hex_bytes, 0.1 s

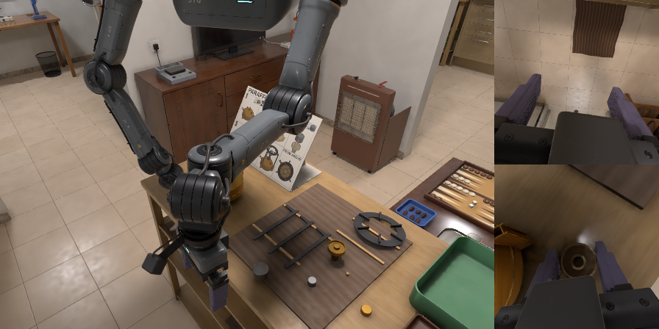R -140 835 843, 58 81 -6, -10 0 -100, 51. L -92 540 375, -5 100 1, 57 4 -82, 94. Base. Camera 854, -1 59 81, 100 2 0

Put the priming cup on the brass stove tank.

82D8017C58008008008FB800800800800800800000800800800
